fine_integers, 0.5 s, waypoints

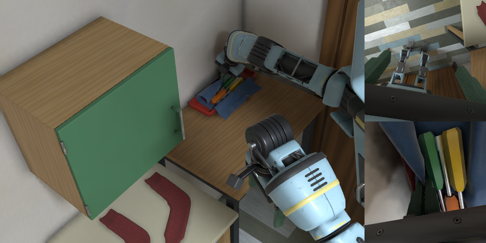R 167 -894 45, 16 -31 -94, -46 82 -35, 3. L 431 -31 414, -1 0 -100, 0 -100 0, 110. Base. Camera 747 514 1266, -19 -70 -69, -94 34 -8
16701,-89360,4473,-7613,29170,-5364,261,43062,-3089,41361,31403,18,-96,11000,0,0,0

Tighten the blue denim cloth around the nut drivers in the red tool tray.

16470,-88381,7397,-7750,29626,-3987,274,43062,-3089,41361,31403,18,-96,11000,-18,7,0
